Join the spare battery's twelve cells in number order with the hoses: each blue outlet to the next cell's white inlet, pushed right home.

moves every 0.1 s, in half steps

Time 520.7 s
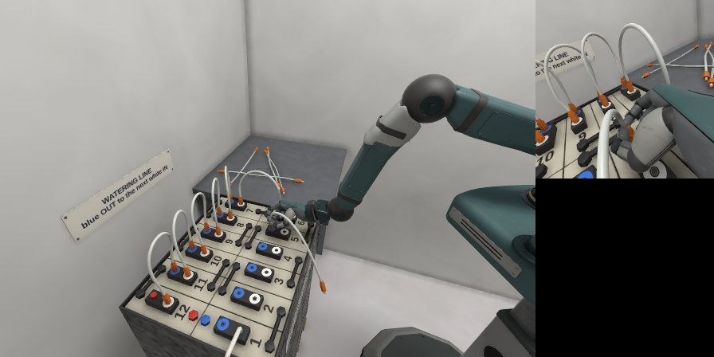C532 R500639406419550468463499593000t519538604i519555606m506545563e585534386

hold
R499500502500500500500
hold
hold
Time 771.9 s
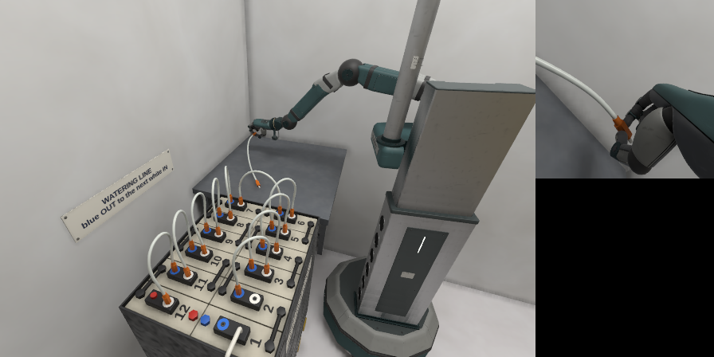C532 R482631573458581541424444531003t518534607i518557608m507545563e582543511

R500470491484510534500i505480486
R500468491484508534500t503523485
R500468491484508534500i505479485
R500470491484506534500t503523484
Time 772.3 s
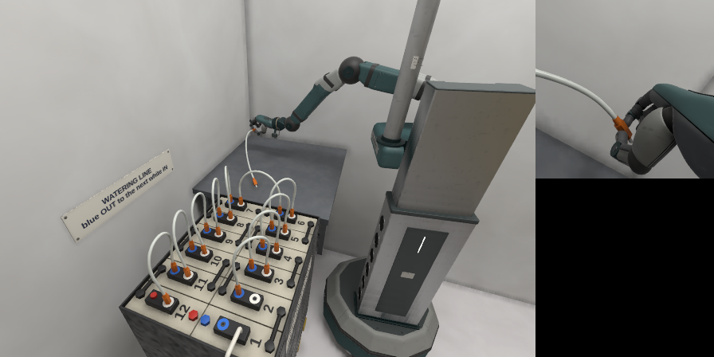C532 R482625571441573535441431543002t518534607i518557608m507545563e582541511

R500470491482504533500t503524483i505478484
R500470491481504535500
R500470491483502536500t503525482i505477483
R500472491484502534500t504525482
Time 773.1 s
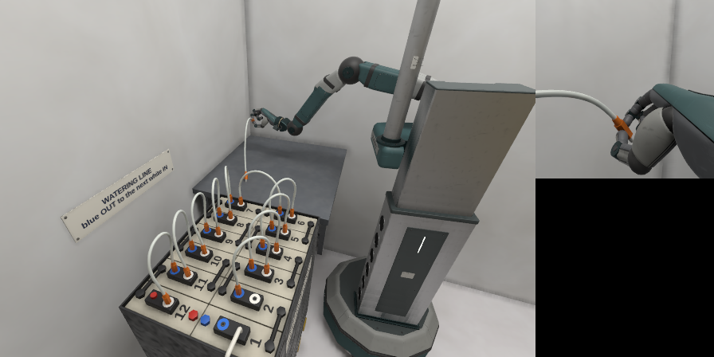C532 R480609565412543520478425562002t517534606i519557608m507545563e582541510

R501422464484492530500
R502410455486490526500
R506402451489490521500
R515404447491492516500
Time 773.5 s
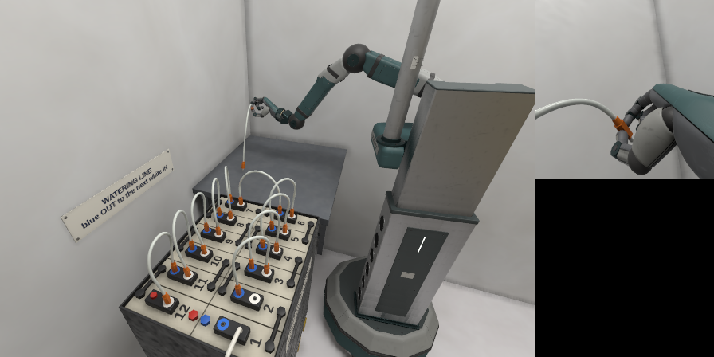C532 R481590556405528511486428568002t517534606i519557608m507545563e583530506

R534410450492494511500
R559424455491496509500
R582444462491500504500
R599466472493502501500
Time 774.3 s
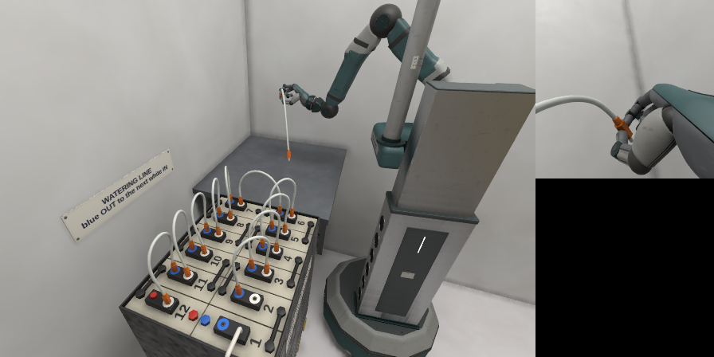C532 R517574545404527512491434575002t517534606i519557608m507545563e600501499

R575502493496506495500
R552502496497504496500
R532502499499504497500
hold
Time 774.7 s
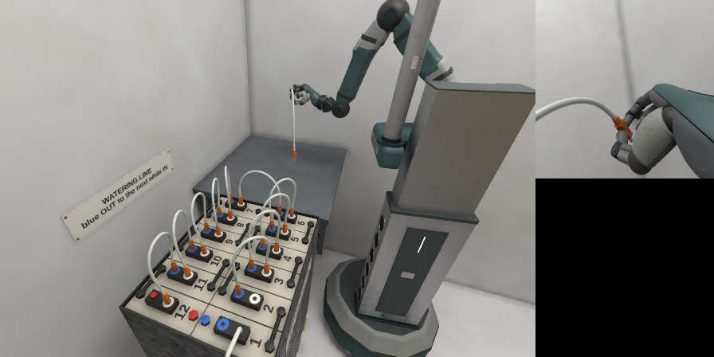C532 R526575544405529514492436576002t517534606i519557608m507545563e604497499

R504502500
hold
hold
B499500501
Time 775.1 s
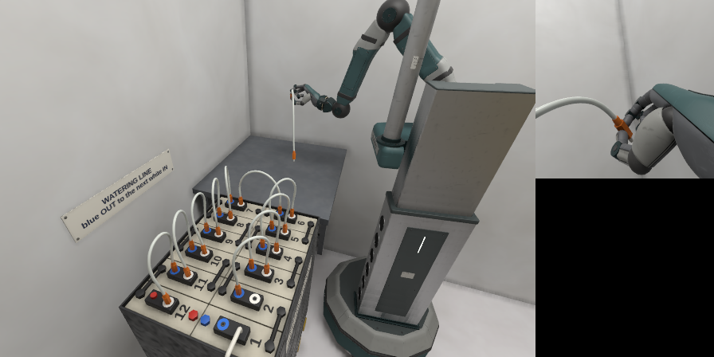C532 R526575544405529514492435576002t517534606i519557608m507545563e604497499

B495500502
B488500504
B480500507
B472500510
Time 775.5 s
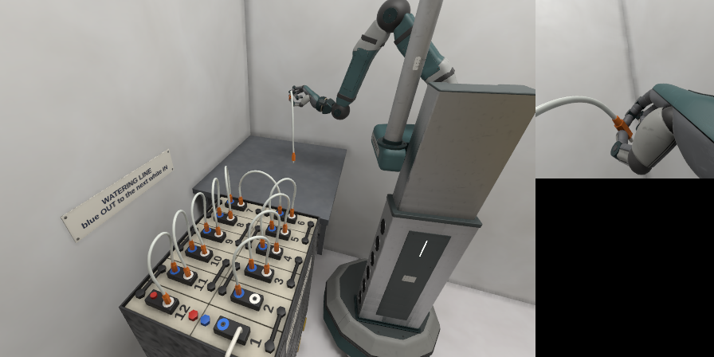C532 R524575537405529513491436576002t517534606i519557608m507545563e603497494

B465500512
B459499514
B454499516
B448499517
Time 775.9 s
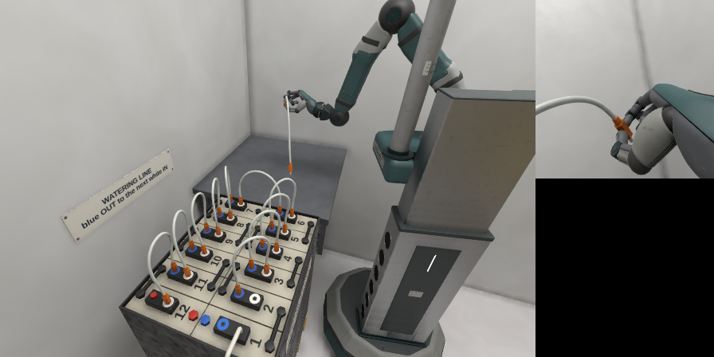C532 R517575514405529509487435575002t517534606i519557608m507545563e598497477

B443499517
R501498498 B438499520
B434499521
B430499523
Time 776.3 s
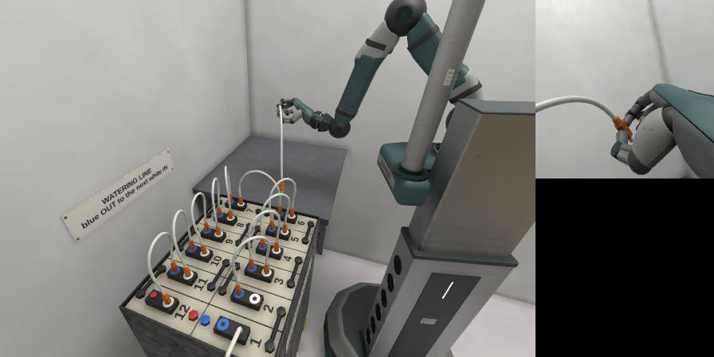C532 R508575481404529504483436575002t517534606i519557608m507545563e592497449

B427498525
B426498526
R499500497 B424498524
B423498524
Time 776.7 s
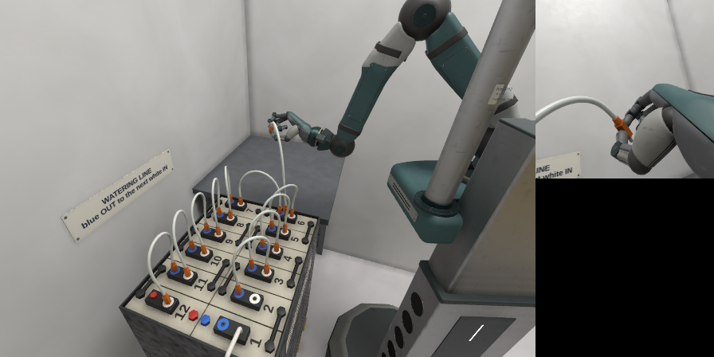C532 R500575440404529497478435573002t517534606i519557608m507545563e586497415

B423498525
B423498525
B425498524
B428498523
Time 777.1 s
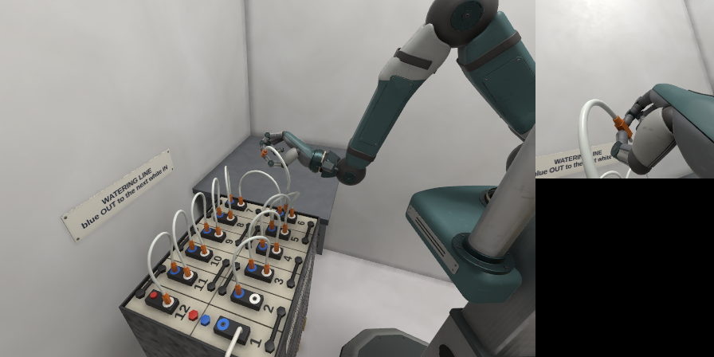C532 R495575398405529489472435571002t517534606i519557608m507545563e583497380

B430499522
R502500501498500499500 B433499521
B437499521
R502498501 B442499521
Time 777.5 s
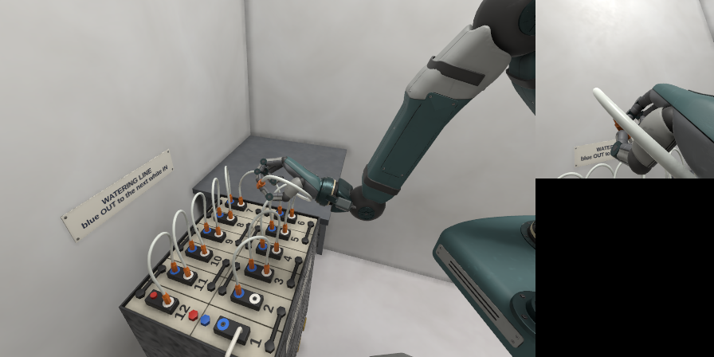C532 R494575362406530483468436570002t518534606i519557608m507545563e582497348

B447499518
B452499516
R501500503 B458499513
B464499511
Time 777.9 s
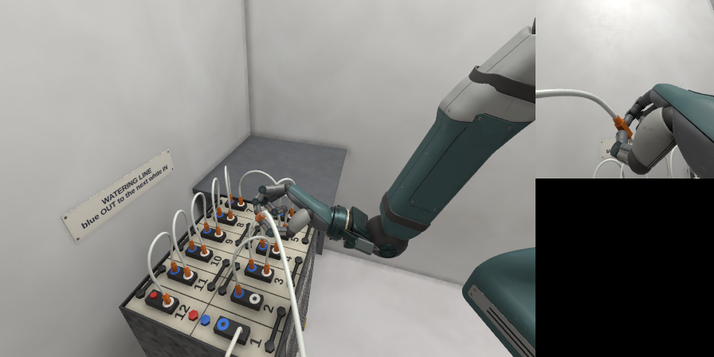C532 R494575337407530479465436568002t518535606i519557608m507545563e583497326

B471499509
B479500506
B486500503
hold
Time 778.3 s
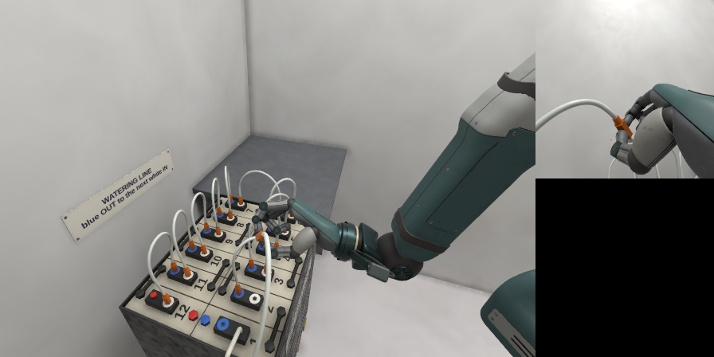C532 R495575327407530478464436568002t518534606i519557608m507545563e584497315

hold
hold
hold
hold
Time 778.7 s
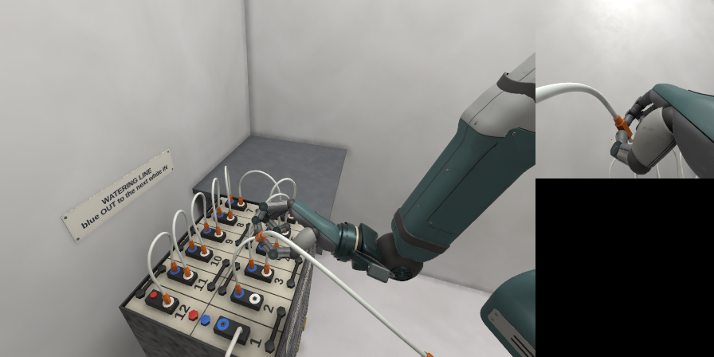C532 R494575327407529478464436568002t518534606i519557608m507545563e584497315

B500500500
hold
hold
R498506512499502502500
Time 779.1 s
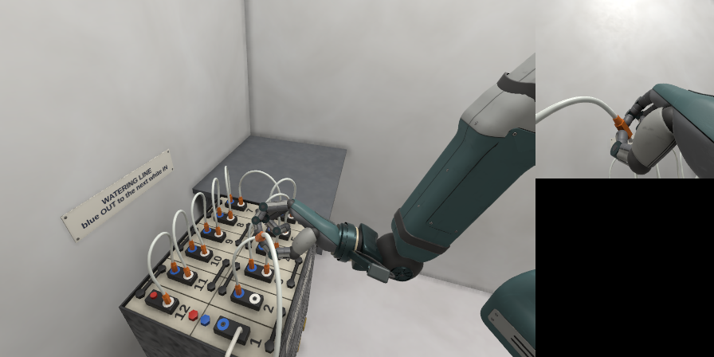C532 R494575327407529478464436568002t518534606i519557608m507545563e584497315

R492516527496504503500
R483532548494508503500
R479546564493510505500
R480568566493510505500
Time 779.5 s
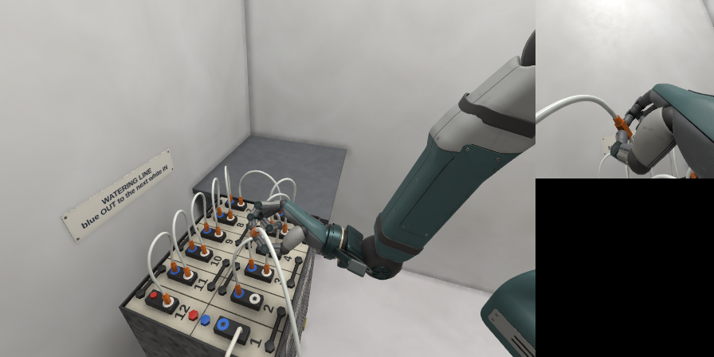C532 R491582338405526482469438572002t518534606i519557608m507545563e578504319

R483586561491508504500
R489602542490506501500
R497610521488502498500
R506614506483500493500
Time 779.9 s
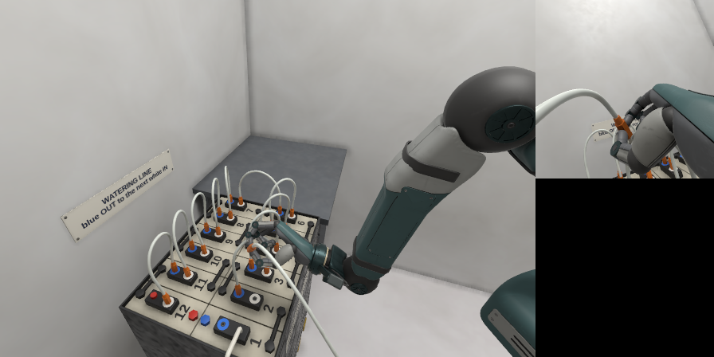C532 R489603344405524482472443577002t518534606i519557608m507545563e568521326

R511610501478498490500
R513594500475498491500
R513574498475500491500t504527481i506475481
R511548497481500492500
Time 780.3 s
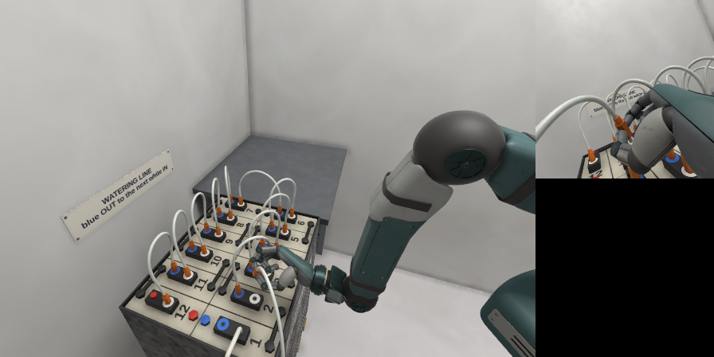C532 R491622344406526477468459585002t518535607i519557608m507545563e563534328

R508528498488500493500
R504512500
R502504501
hold
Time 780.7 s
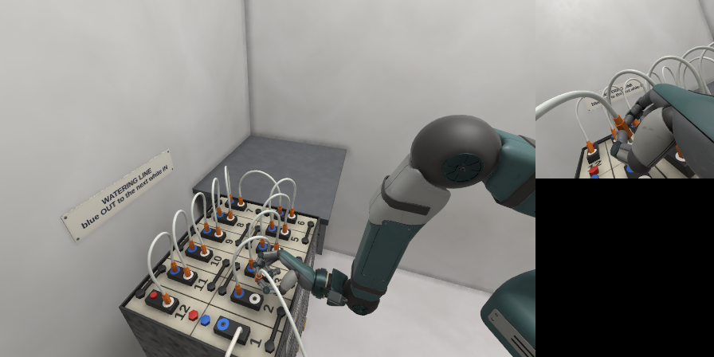C532 R492624344407527476467463587002t518535607i518557608m507545563e563536328

hold
R497518501496500495500
R493540501490500490500
R488554501486500488500
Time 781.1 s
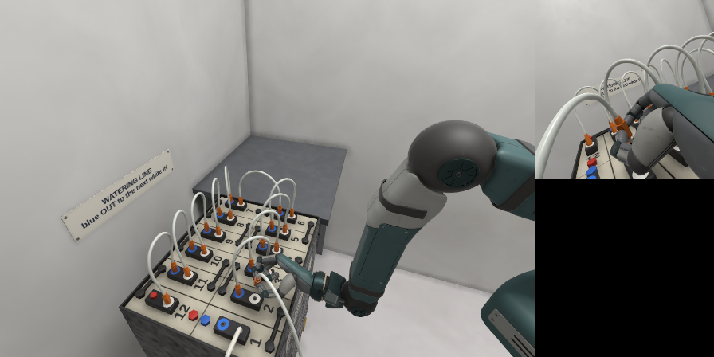C532 R491630344408530475465468588002t518534607i518557608m507545563e562538328

R487554502487500486500
R492544502488500489500
R496530503493500492500
R499516502496500495500
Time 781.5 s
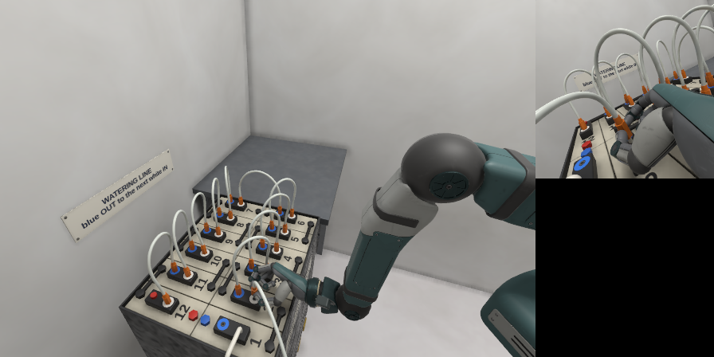C532 R489638344410534473464476590002t518534607i518557608m507545563e561542329

hold
hold
hold
hold
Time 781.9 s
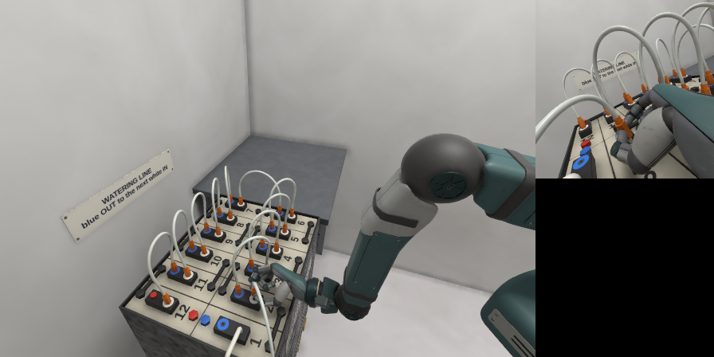C532 R489638344410535473464477590002t518534607i518557608m507545563e561543329

R501502498497500496500
R501504498492500493500
R499506497492500493500
R498506499494500494500
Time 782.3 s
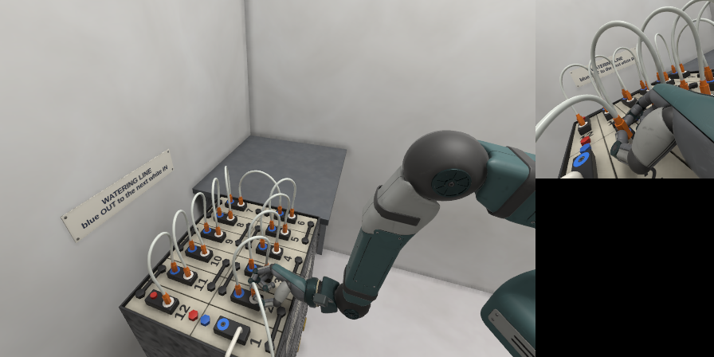C532 R489639343411537471463482591002t518534607i518557608m507545563e561541328

R500506500
R502506501
R502508501
R501508503
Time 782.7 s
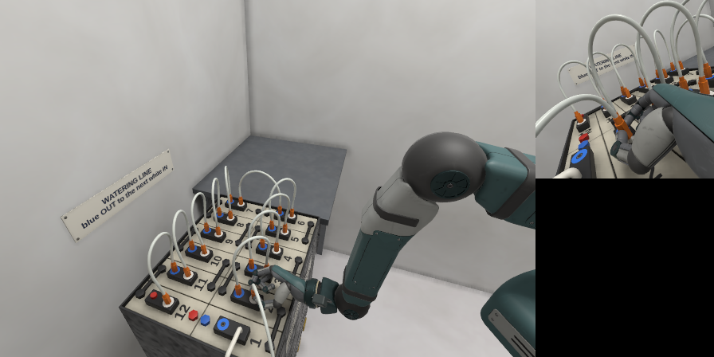C532 R489641344412537471463483591002t518534607i518557608m507545563e561542328

R499508502
R500508500
hold
hold
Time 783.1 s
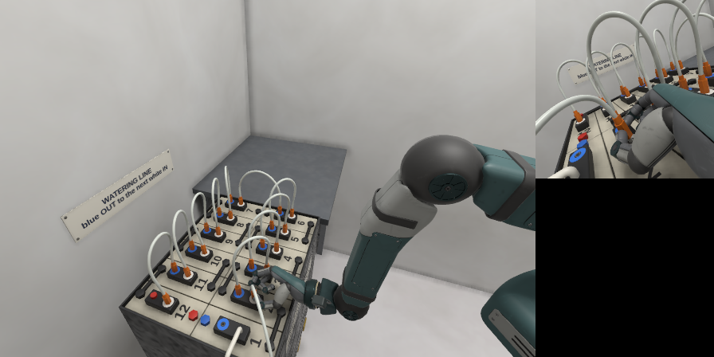C532 R489642344412537471463483591002t518535607i518557608m507545563e561543329

R503504504489502494500
R504506505481504490500
R503506504484504491500
R503510499
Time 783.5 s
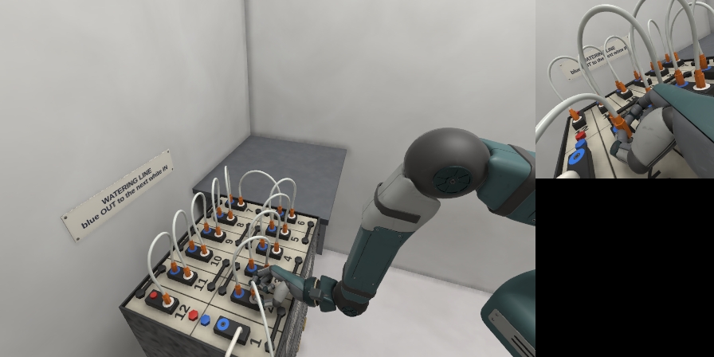C532 R489642344413538470465493593002t519535606i518557608m507545563e562541329

R504514497
R505518496
R505518496
R507520495i507474479
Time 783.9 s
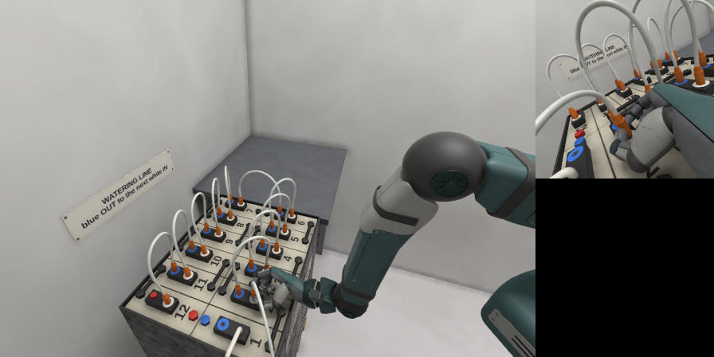C532 R489644344413538470464492593001t520536606i518558609m507545563e561542329

R507522495
R505524496
R505526496
R507526495
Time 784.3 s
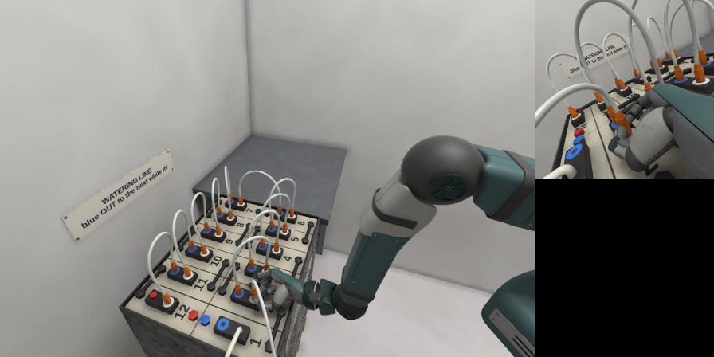C532 R489645344413538470464492593000t522537605i518559609m507545563e561543329

R507524495497500496500t499523484
hold
hold
R504508497
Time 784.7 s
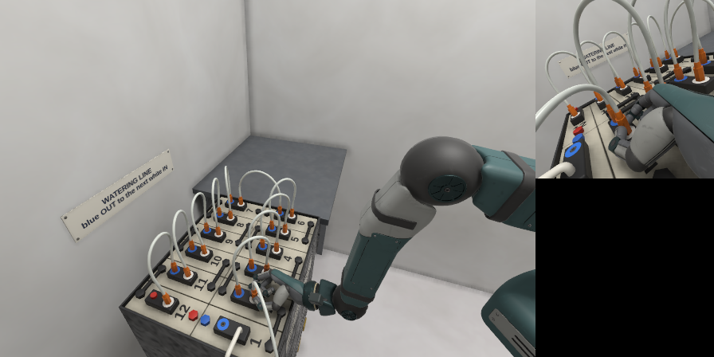C532 R489646344413539470464492593000t522537605i518559609m507545563e561544329

R501500498
hold
R501500498
hold
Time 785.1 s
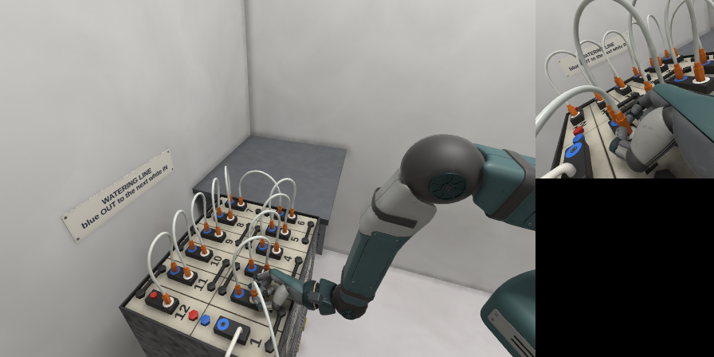C532 R489645344413539469464493593000t521537605i518559609m507545563e561543329

hold
R500500500
hold
hold
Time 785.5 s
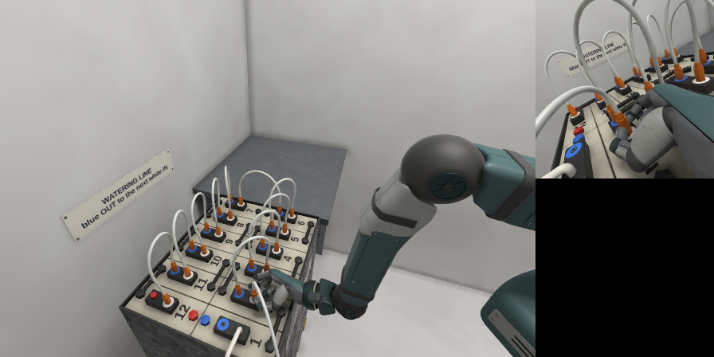C532 R489645344413539469464493593000t521537605i518559609m507545563e561543329

hold
hold
Rt500514492i503483490
R501500498t500501499i500498499
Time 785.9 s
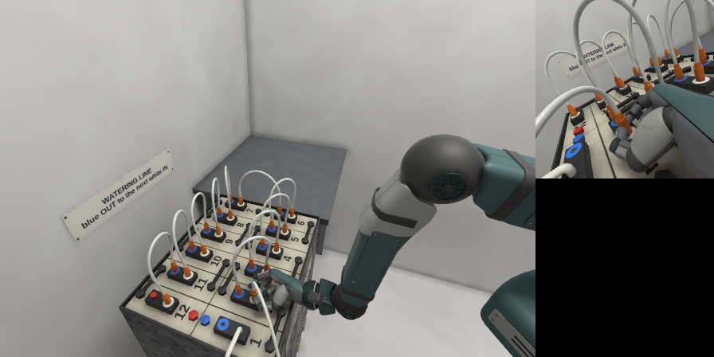C532 R489645344413539469464493593000t521537605i519558609m507545563e561543329

R501502498t500498500i500502500
Rt500496501i499504500
R500502500t499492500i499509499m500499502
Rt497488502i498510498m500499506
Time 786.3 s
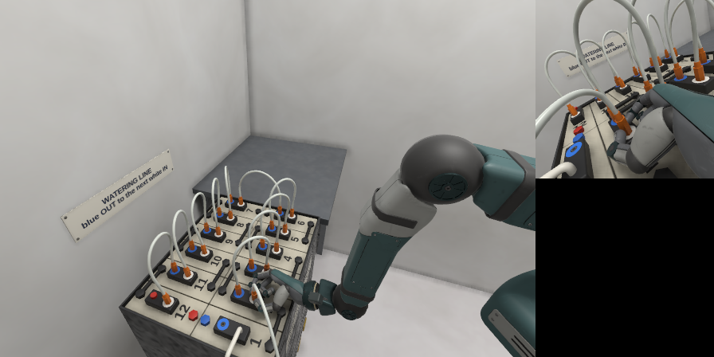C532 R489645344413539469464493593010t520530605i518565609m507545563e561543329

Rt497491502i499507499m500499509
Rt498497501i500502499m499500508
R504498500503500499500t499501500i500499500m499500506
R517490502509498496500m499500506
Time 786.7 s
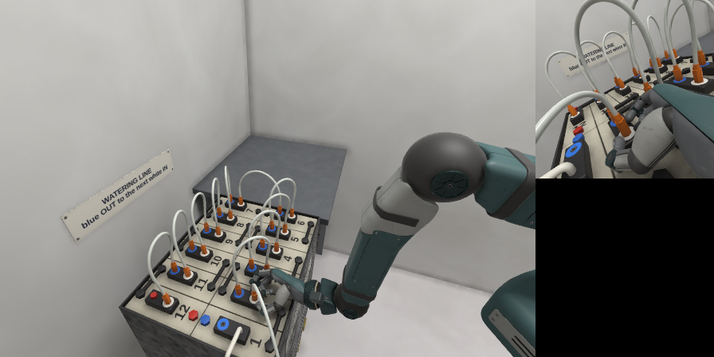C532 R490645344414540470464492593017t518525607i517569608m506544572e561542329

R530480500516496491500i500499500m500501507
R541470495524494486500m500500504
R547466489528490481500m501500500
R547466485529488480500m500500498
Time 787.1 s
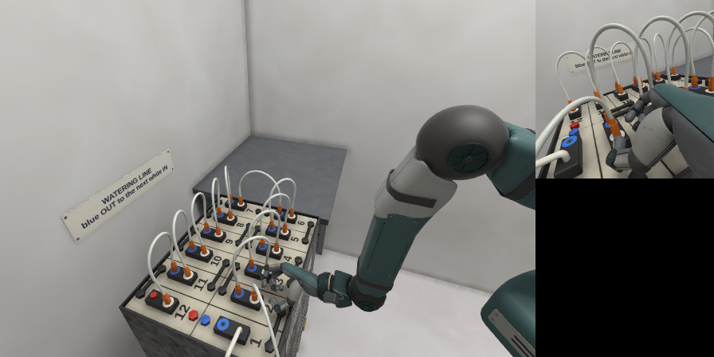C532 R499639343420554474458481589016t518526607i517569608m506544576e564533329

R547466480529488480500m500500498
R546468475528486481500
R543470471528484481500
R540472469528482481500
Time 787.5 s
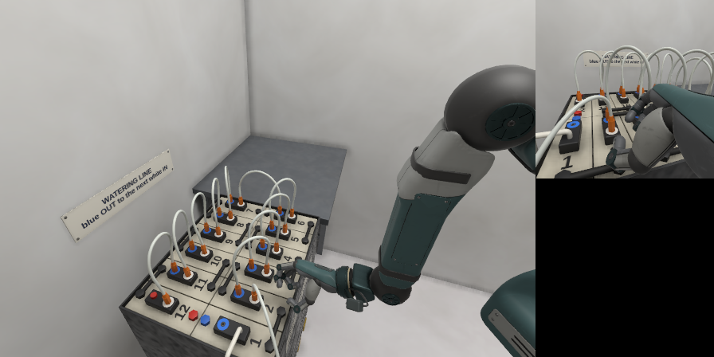C532 R509633339431570480446470579016t518526607i517569608m506544574e568521327

R539474466528482481500
R538476464527480483500
R535480460526480482500
R532482458526478482500
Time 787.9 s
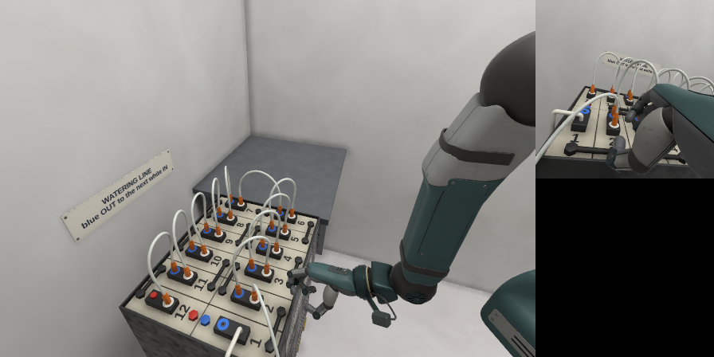C532 R517629332443581486432464564016t518526607i517569608m506544574e573511322

R528486456525478484500
R523490453526476487500
R519494453524474486500
R513498450524474486500
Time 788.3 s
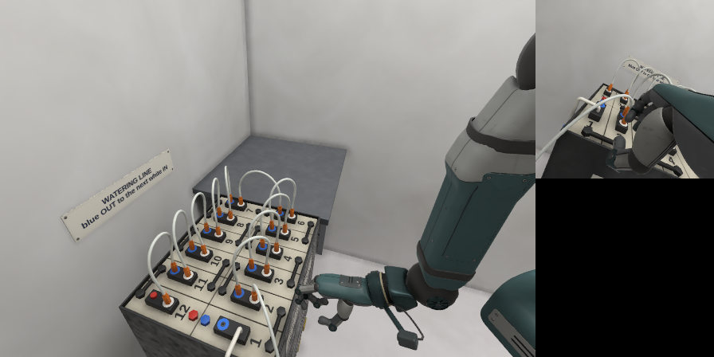C532 R522628323454589492419462544016t518526607i517569608m506544574e576505317

R509502450523474487500
R504506450522472489500
R500508450524472490500
R497512451524472490500
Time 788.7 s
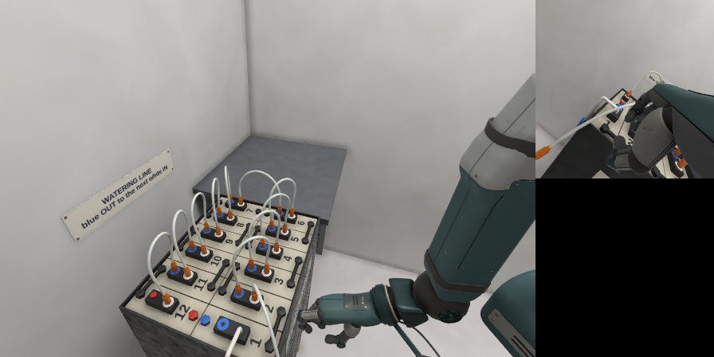C532 R523629313462593500409463520016t518526607i517569608m506544574e577503311

R495512450522472489500
R495512450522472489500
R496510452523472492500
R500510454522474494500
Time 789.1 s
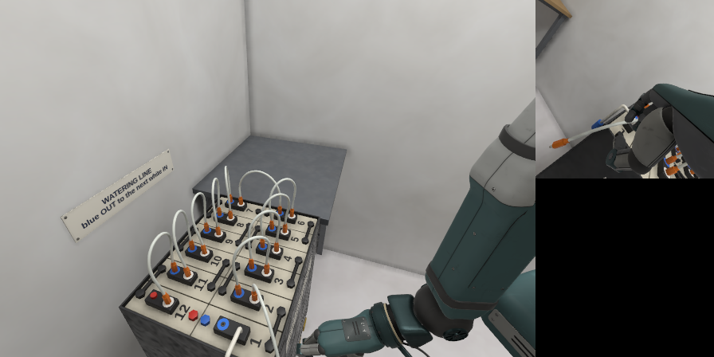C532 R522632304468594508405468496016t518526607i517569608m506544574e576503305

R504506459517476493500
R506502467514482496500
R506500476508488498500
hold
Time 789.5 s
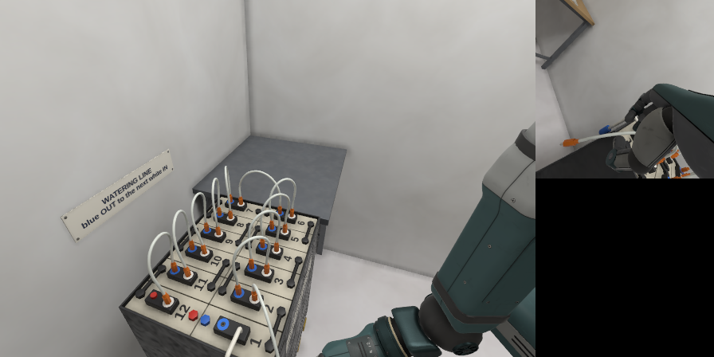C532 R523632298469594513406472482016t518526607i517569608m506544574e577503301

hold
R501500498500500500500
hold
R499506497503498499500
R495520497509492500500
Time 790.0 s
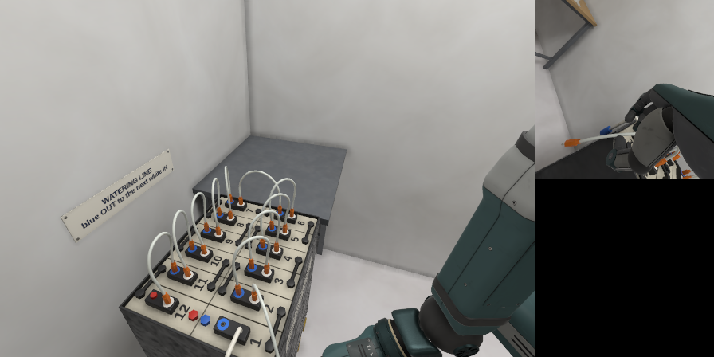C532 R523633298469594513406472481016t518526607i517569608m506544574e576503300

R490536493517486502500
R486550488523480503500
R484560482526476503500
R485562481528474504500
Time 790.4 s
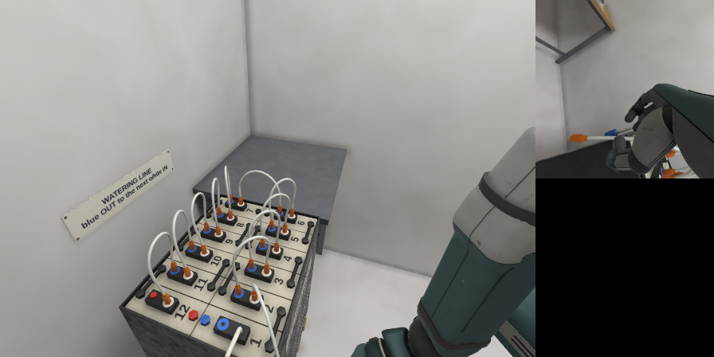C532 R520644296465591524411475463016t518526607i517569608m506544574e569512298

R484564482529474505500
R484564484531474506500
R482560488528476506500
R481552492525480504500
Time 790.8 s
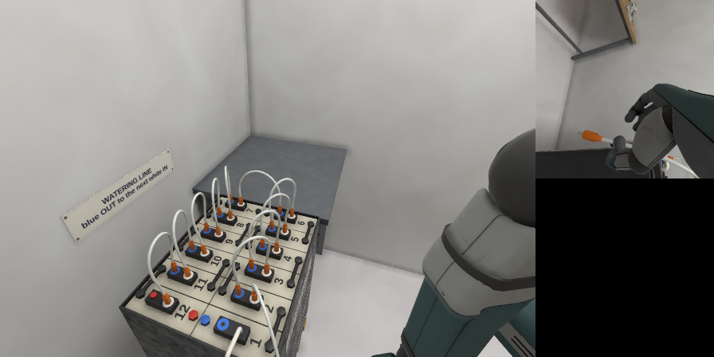C532 R516656294456583535420482443016t518526607i517569608m506544574e562526295

R482542499520484504500
R485528508515490501500
R488516509511496501500
hold
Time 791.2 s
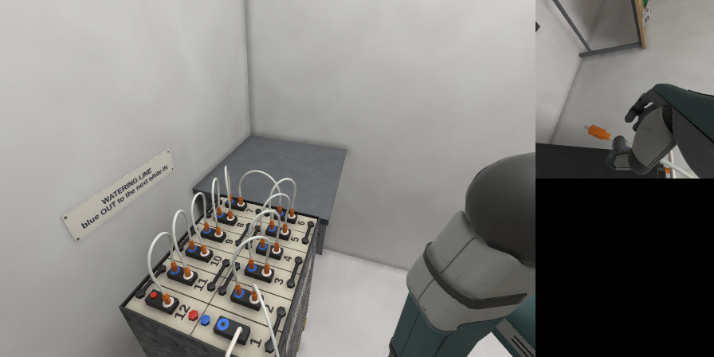C532 R513661295453579540424487436016t518526607i517569608m506544574e559533295

hold
R501500498500500500500
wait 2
R501516498499500502500
R499534497501498503500
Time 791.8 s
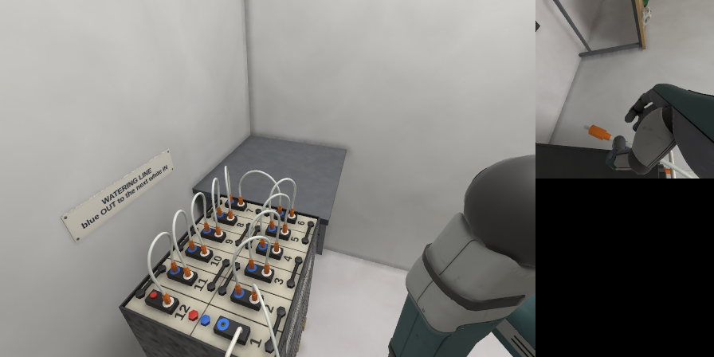C532 R513663295453578540424487436016t518526607i517569608m506544574e559534295

R496546495501498503500
R492546498501500503500
R490538506
R486528513501502503500
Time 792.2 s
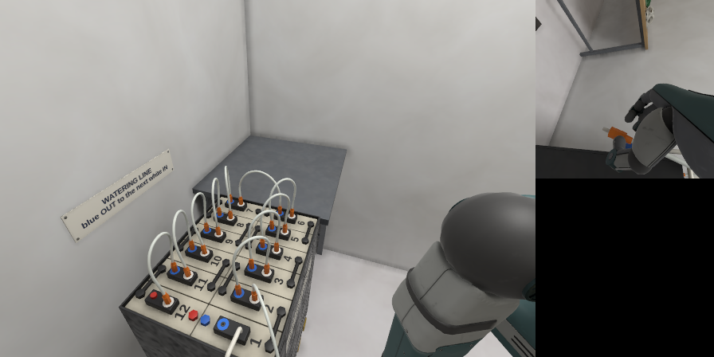C532 R511672295451577540425486436016t518526607i517569608m506544574e556544295

R486516513
R490508510500502500500
hold
hold
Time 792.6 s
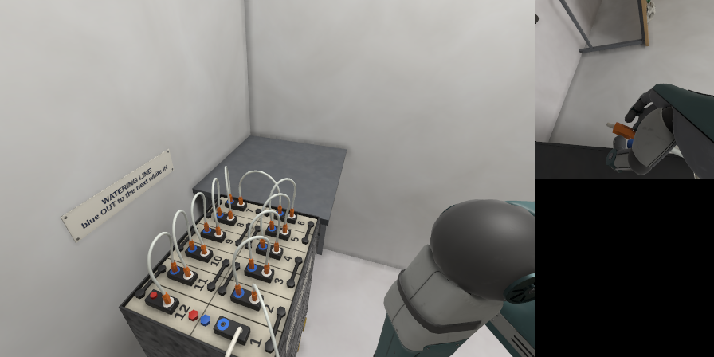C532 R509674297451577541424486437016t518526607i517569608m506544574e556547296

hold
R500500500
hold
R499502502
R498504504500502500500
R498504504
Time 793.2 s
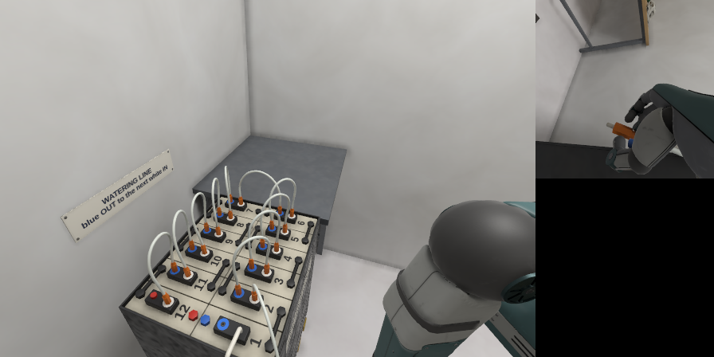C532 R509675298452577541423486437016t518526607i517569608m506544574e556547296

hold
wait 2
Rt500505500i501495500
hold
Ri501495500
